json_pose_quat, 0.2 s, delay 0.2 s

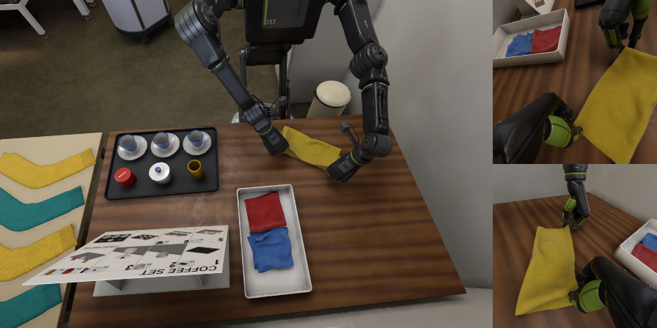R 488 -31 29, -34 26 -90, 84 51 -17, 0, tips 13 37 124, 16 56 125, 6 43 71, -10 41 63, -21 39 57. L 604 154 26, -36 24 -90, -48 78 40, 0, tips 16 -38 124, 16 -56 125, 6 -43 71, -10 -40 63, -21 -39 57. Base. Camera 944 -220 802, -44 5 -90, 9 100 1
{"right": {"position": [0.488, -0.031, 0.029], "rotation": [0.217, -0.494, -0.842, -0.026], "gripper": 0.000, "thumb": [0.013, 0.037, 0.124], "index": [0.016, 0.056, 0.125], "middle": [0.006, 0.043, 0.071], "ring": [-0.010, 0.041, 0.063], "little": [-0.021, 0.039, 0.057]}, "left": {"position": [0.604, 0.154, 0.026], "rotation": [0.143, 0.286, -0.932, -0.173], "gripper": 0.000, "thumb": [0.016, -0.038, 0.124], "index": [0.016, -0.056, 0.125], "middle": [0.006, -0.043, 0.071], "ring": [-0.010, -0.040, 0.063], "little": [-0.021, -0.039, 0.057]}, "base": [0.000, 0.000, 0.000]}

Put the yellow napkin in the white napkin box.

{"right": {"position": [0.487, -0.038, 0.032], "rotation": [0.206, -0.480, -0.852, -0.027], "gripper": 0.014, "thumb": [0.015, 0.026, 0.125], "index": [0.015, 0.067, 0.126], "middle": [0.006, 0.044, 0.074], "ring": [-0.010, 0.041, 0.065], "little": [-0.021, 0.039, 0.059]}, "left": {"position": [0.609, 0.150, 0.027], "rotation": [0.139, 0.286, -0.933, -0.168], "gripper": 0.014, "thumb": [0.015, -0.027, 0.124], "index": [0.015, -0.068, 0.125], "middle": [0.006, -0.044, 0.075], "ring": [-0.010, -0.041, 0.066], "little": [-0.021, -0.039, 0.059]}}
